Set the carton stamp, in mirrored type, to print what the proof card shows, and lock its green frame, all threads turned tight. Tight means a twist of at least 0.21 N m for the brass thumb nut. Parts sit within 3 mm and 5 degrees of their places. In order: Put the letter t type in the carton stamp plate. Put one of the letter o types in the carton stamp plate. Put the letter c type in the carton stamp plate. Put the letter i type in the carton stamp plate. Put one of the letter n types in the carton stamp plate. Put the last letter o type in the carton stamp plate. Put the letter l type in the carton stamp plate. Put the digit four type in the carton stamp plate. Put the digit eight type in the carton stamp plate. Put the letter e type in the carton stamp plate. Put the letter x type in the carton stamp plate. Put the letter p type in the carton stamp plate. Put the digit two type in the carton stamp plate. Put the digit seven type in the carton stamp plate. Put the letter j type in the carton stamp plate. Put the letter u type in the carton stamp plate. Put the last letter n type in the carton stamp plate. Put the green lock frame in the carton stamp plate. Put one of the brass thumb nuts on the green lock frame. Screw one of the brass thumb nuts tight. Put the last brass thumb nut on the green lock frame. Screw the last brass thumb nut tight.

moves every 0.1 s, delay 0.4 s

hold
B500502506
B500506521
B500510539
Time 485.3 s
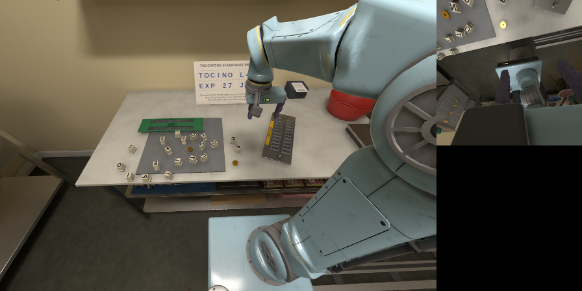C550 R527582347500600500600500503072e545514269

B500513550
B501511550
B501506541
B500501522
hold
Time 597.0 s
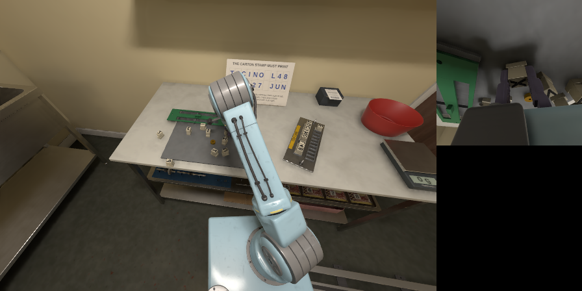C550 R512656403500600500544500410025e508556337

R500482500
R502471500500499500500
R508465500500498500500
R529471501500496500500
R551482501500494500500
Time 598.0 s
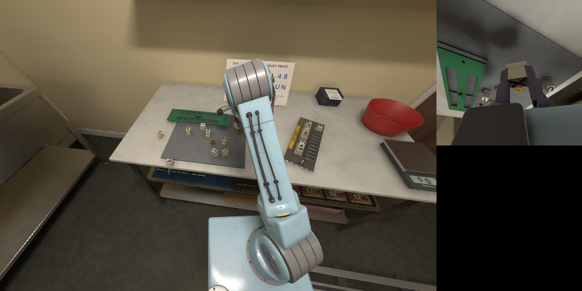C550 R531639403500600500552500414025e521546334

R561500501500493500500
R563500501500493499500
R563500501500493499500
R562500500500493500500
R564500501501493500500
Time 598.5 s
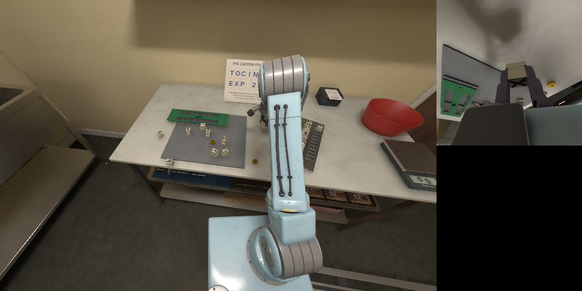C550 R566639403500600500563500422025e541547338

R563500501501493500500
R562500501500494500500
R562500501500494500500
R561501501500493500500
R553502500500493500500
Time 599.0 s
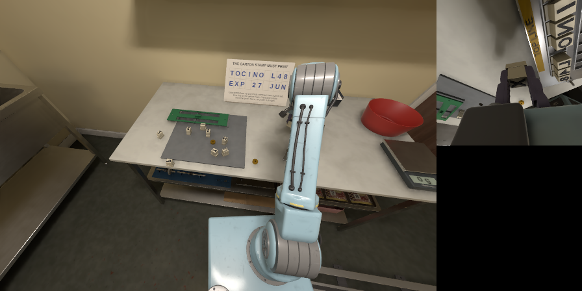C550 R600639404500600500573500432025e562552341

R543503500501493500500
R530506501501493499500
R521508500500494499500
R510508500500495500500
R504506500500496500500
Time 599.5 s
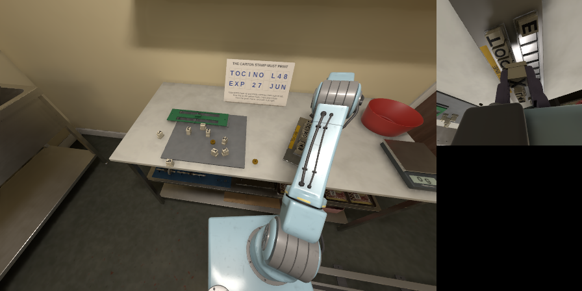C550 R630640404499600500582500442025e583564343

hold
hold
hold
hold
hold
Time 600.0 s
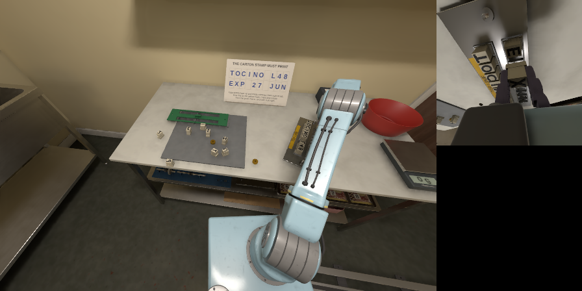C550 R636644404500600500586500449025e588569343

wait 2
R500503501
R501506501500499500500
R501515501
R500522500
R500521500
R500515500
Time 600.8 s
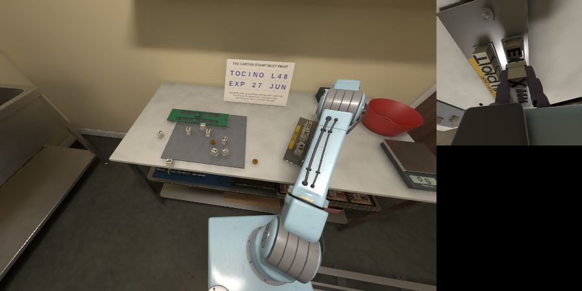C550 R636645405500600500586500450025e588570344

R500510500
R500508500
R500505500
hold
hold
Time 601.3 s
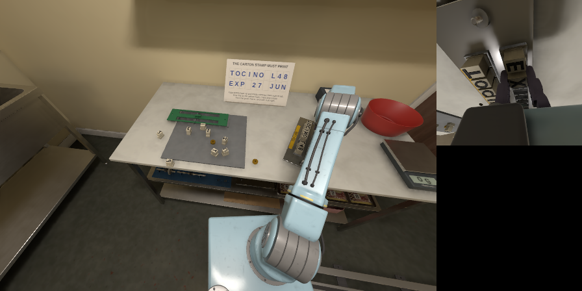C550 R637655405500600500587500450025e589574345

R500502500500500500512
hold
hold
hold
R499500501
R497499502
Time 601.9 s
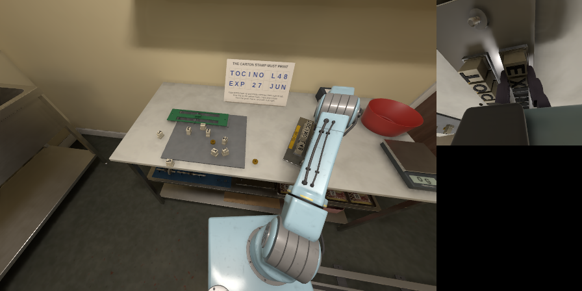C550 R636655405500600500587500450033e589574346

R496492502
R498482501
R497475499500497500496
R492473498500491500500
R477477493500484500500
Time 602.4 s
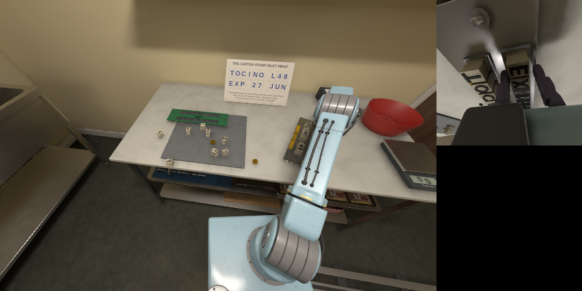C550 R635654405500600500587500450037e588573346

R458487488500477500500e473463488
R443494485500473500500
R440498484500472500500
R439499482500471500500
R439499482500471500500
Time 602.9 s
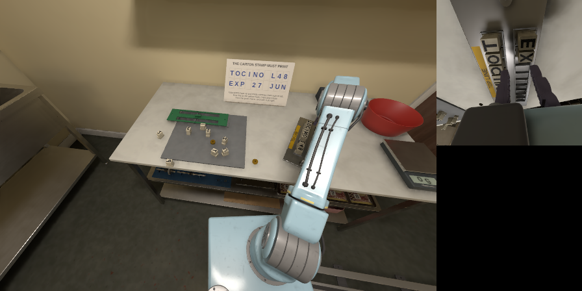C550 R625642402500600500596500471033e581560341

R439500483500471500500
R439500483500471500500
R440500483499472500500
R440499483499472500500
R438499483500471500500
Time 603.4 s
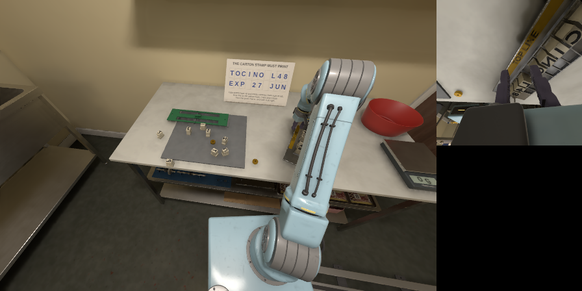C550 R588642392500600501595500532033e566543331

R438500483500471500500
R440500483500472500500
R439500482500471500500
R439500482500471500500
R440500483499472500500
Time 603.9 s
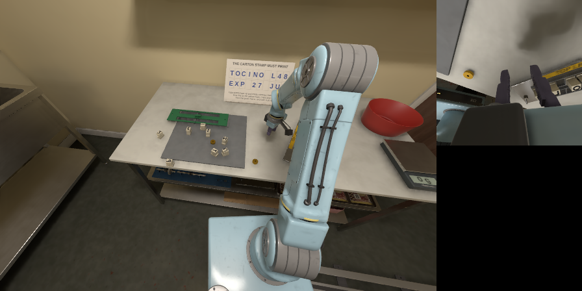C550 R558642383500600500568499573033e554535324

R439500483499472501500
R439500483500472501500
R439500482500471500500
R438500482500471500500
R438500482500471500500
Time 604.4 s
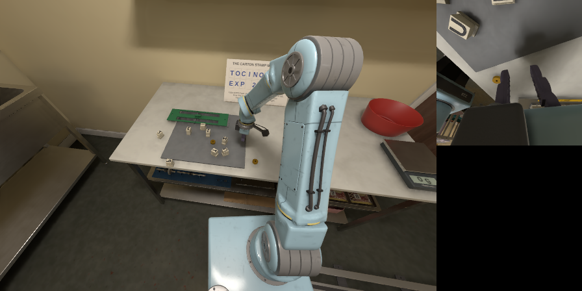C550 R524642374500600500519500598033e542532320

R440500483500472500500
R439500483500471501500
R439500483500471501500
R439500482500472500500
R439501482500472500500
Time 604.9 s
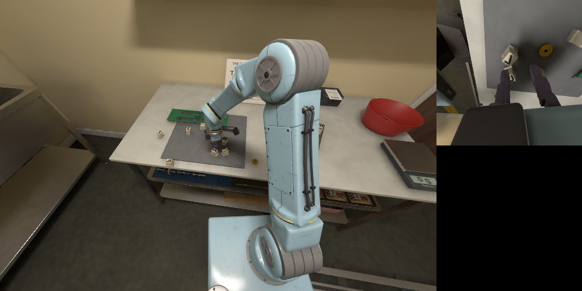C550 R490642364501600500464500593033e528533321

R444503484500471501500
R454507487500471501500
R465512490500471500500
R479515494500472500500
R490514498500475501500
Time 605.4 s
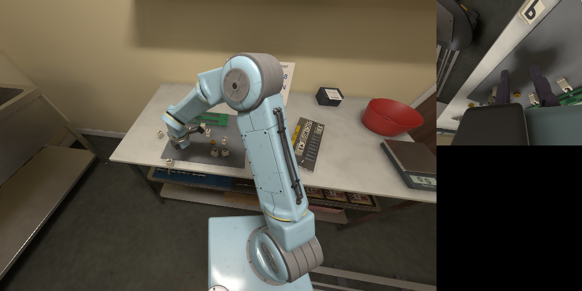C550 R457642354500600500420500561033e513540324

R497510499500482501500
R499506500500489500500
hold
hold
hold
